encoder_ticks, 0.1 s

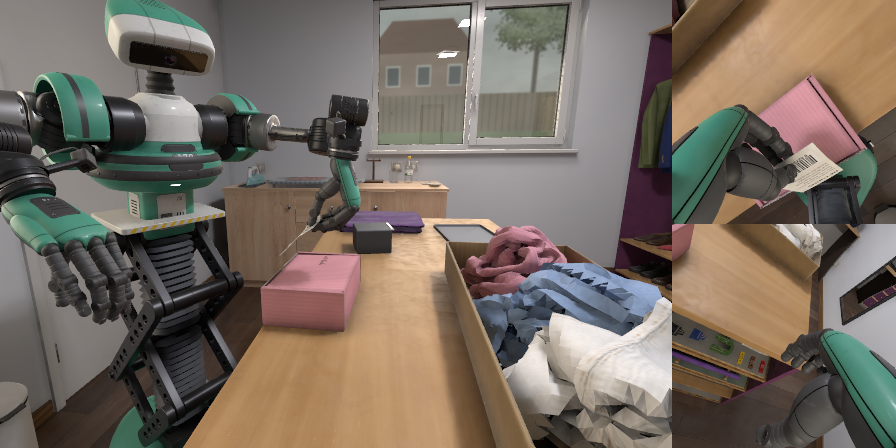R joints 40 92 -42 118 80 -46 11, 462 -343 946, 1 -1 -100, 94 34 1, 78, tips 15 0 124, 21 93 126, 4 94 125, -12 94 121, -27 94 107. L joints 88 23 -76 74 88 -100 77, 502 36 981, -63 -32 -71, -63 -32 71, 0, tips 15 -41 123, 21 -52 125, 4 -52 125, -12 -48 122, -28 -50 109. Torso joints 263. Base. Camera 958 -490 1131, -60 77 -21, 79 61 -1
2501,3092,1573,3393,2961,1529,2172,78,15,0,124,21,93,126,4,94,125,-12,94,121,-27,94,107,3049,2304,1183,2885,3046,907,2928,0,15,-41,123,21,-52,125,4,-52,125,-12,-48,122,-28,-50,109,263,0,0,2048

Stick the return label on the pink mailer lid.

2501,3091,1573,3393,2961,1529,2172,79,15,1,124,21,93,126,4,94,125,-12,94,121,-27,95,107,3034,2298,1177,2869,3033,924,2927,0,17,-52,118,20,-46,122,5,-48,123,-12,-48,122,-28,-50,109,263,0,0,2048
